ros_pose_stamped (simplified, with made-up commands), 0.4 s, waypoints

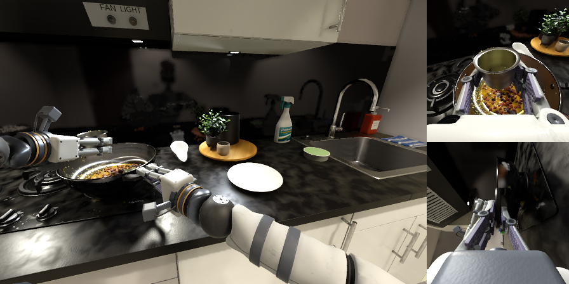R 286 418 116, 5 100 0, 0 0 -100, 11. L 237 589 175, 81 50 -31, 51 -86 -7, 57. Camera 77 55 345, 76 55 -34, 59 -81 0
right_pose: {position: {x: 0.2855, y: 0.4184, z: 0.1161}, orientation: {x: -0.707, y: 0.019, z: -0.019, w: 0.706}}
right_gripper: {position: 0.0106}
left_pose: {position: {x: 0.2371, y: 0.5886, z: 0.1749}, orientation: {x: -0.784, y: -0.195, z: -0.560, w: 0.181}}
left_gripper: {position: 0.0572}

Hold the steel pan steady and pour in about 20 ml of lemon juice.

right_pose: {position: {x: 0.2859, y: 0.4185, z: 0.1158}, orientation: {x: -0.707, y: 0.018, z: -0.020, w: 0.707}}
right_gripper: {position: 0.0001}
left_pose: {position: {x: 0.2369, y: 0.5885, z: 0.1751}, orientation: {x: -0.784, y: -0.195, z: -0.560, w: 0.181}}
left_gripper: {position: 0.0481}
